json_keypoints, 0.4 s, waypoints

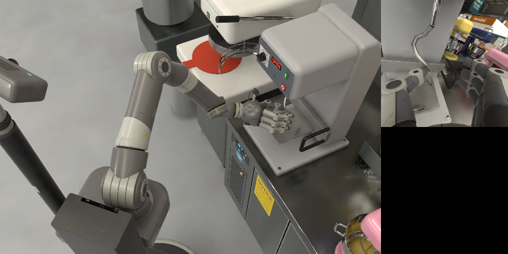R 666 -381 1109, 34 -93 -18, -87 -38 30, 79, tips 0 -53 176, 30 50 178, 0 50 178, -30 50 178. Camera -371 -422 2352, 55 24 -80, 35 -93 -4
{"arm": {"points": [625.3, -269.6, 1130.4, 709.3, -361.9, 1094.2, 622.2, -399.3, 1124.5], "thumb": [0.0, -52.6, 176.1], "index": [30.3, 50.2, 178.1], "middle": [0.0, 50.2, 178.1], "ring": [-30.3, 50.2, 178.1]}}

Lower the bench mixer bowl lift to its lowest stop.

{"arm": {"points": [616.4, -300.6, 1130.3, 700.2, -393.1, 1094.2, 613.0, -430.3, 1124.5], "thumb": [0.0, -53.6, 176.2], "index": [30.3, 50.8, 177.9], "middle": [0.0, 50.8, 177.9], "ring": [-30.3, 50.8, 177.9]}}
